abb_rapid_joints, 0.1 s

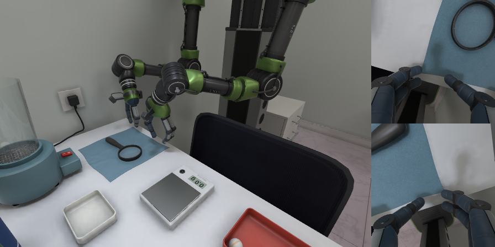R joints 11 -3 107 40 -97 104, 458 -221 799, 1 0 -100, -30 -96 0, 28, tips 0 -23 145, 12 22 146, -12 22 146. L joints -26 6 99 31 -79 129, 473 -33 810, 0 0 -100, 20 -98 0, 39, tips 0 28 145, 12 -27 147, -12 -28 146. Torso joints 609. Base. Camera 844 430 1181, -65 -59 -47, -67 74 0
T_ROB_R: MoveAbsJ [10.8,-2.8,107.2,40.2,-96.6,104.0], vmax, fine, tool0;
T_ROB_R: g_MoveTo 28.3;
T_ROB_R: Set_thumb [0.0,-23.4,145.4];
T_ROB_R: Set_index [11.5,22.0,146.2];
T_ROB_R: Set_middle [-11.5,22.0,146.2];
T_ROB_L: MoveAbsJ [-26.1,6.2,98.7,31.0,-79.2,128.8], vmax, fine, tool0;
T_ROB_L: g_MoveTo 38.7;
T_ROB_L: Set_thumb [0.0,28.2,145.1];
T_ROB_L: Set_index [11.5,-27.4,146.6];
T_ROB_L: Set_middle [-11.5,-27.7,146.4];
Set_torso [609.1];
Set_base [0.0,0.0,0.0];

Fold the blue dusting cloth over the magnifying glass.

T_ROB_R: MoveAbsJ [10.6,-2.5,106.5,39.7,-96.1,104.2], vmax, fine, tool0;
T_ROB_R: g_MoveTo 28.1;
T_ROB_R: Set_thumb [0.0,-22.5,145.4];
T_ROB_R: Set_index [11.5,21.8,146.2];
T_ROB_R: Set_middle [-11.5,21.8,146.2];
T_ROB_L: MoveAbsJ [-27.5,3.0,100.6,27.4,-74.1,135.4], vmax, fine, tool0;
T_ROB_L: g_MoveTo 30.3;
T_ROB_L: Set_thumb [0.0,24.5,145.1];
T_ROB_L: Set_index [11.5,-22.4,146.6];
T_ROB_L: Set_middle [-11.5,-22.7,146.4];
